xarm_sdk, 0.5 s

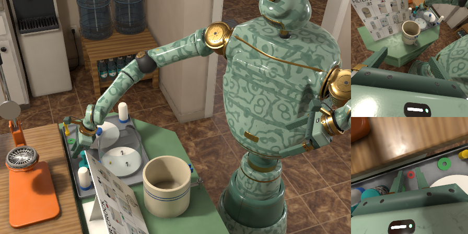R 528 -577 31, 40 -31 -86, -59 -80 1, 31. L 333 200 440, 26 -70 -67, -94 -35 0, 110. Base. Camera 1227 512 1266, -59 -48 -65, -64 77 2
right.set_servo_cartesian([528.0, -576.5, 30.8, 179.1, -30.2, -36.0])
right.set_gripper_position(242)
left.set_servo_cartesian([333.4, 200.1, 440.1, -179.9, -48.3, -69.6])
left.set_gripper_position(850)
base.move(0.0, 0.0, 0.0)

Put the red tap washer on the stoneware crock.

right.set_servo_cartesian([527.4, -576.8, 19.2, 179.1, -30.3, -36.0])
right.set_gripper_position(3)
left.set_servo_cartesian([333.0, 200.2, 440.3, -179.9, -48.3, -69.7])
base.move(0.2, -0.1, 0.0)
